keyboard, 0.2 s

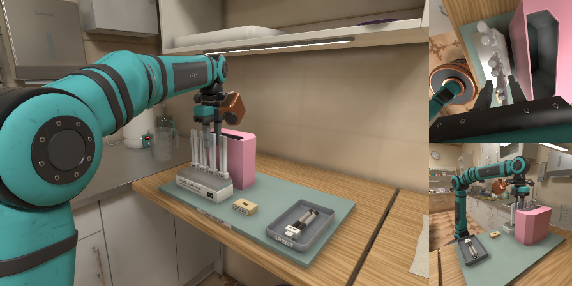R -11 219 764, 0 100 0, 69 0 72, 34. Camera 401, -1 28 96, 100 2 0

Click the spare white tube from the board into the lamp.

> r2
